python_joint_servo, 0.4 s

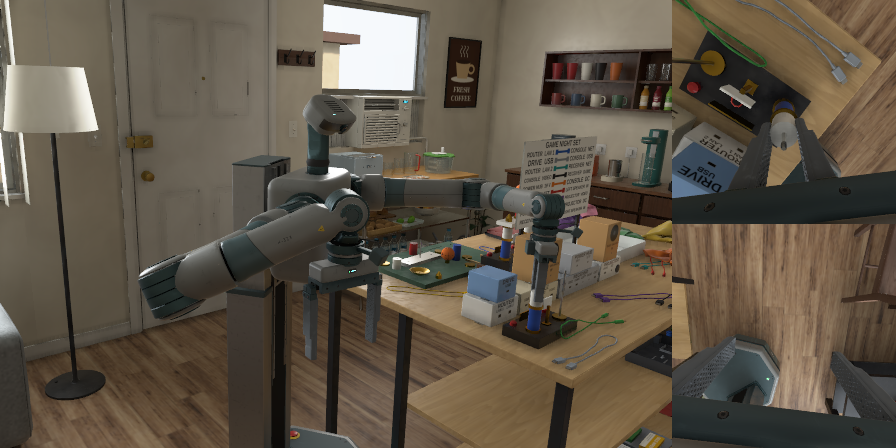R joints 109 104 -81 131 104 -113 68, 285 -545 233, 0 0 -100, -63 -78 0, 128. L joints 90 24 -85 83 -91 95 -112, 681 113 144, 0 0 -100, 16 -99 0, 31. Torso joints 656. Base. Camera 535 -1494 712, -26 93 -24, 96 28 3
right.servo_j([1.898, 1.819, -1.415, 2.279, 1.823, -1.978, 1.185])
right.gripper.move(0.128)
left.servo_j([1.573, 0.418, -1.482, 1.440, -1.581, 1.658, -1.956])
left.gripper.move(0.031)
torso.move(0.656)
base.move(0.000, 0.000, 0.000)

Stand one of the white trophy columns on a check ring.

left.servo_j([1.572, 0.418, -1.483, 1.439, -1.582, 1.658, -1.957])
left.gripper.move(0.048)
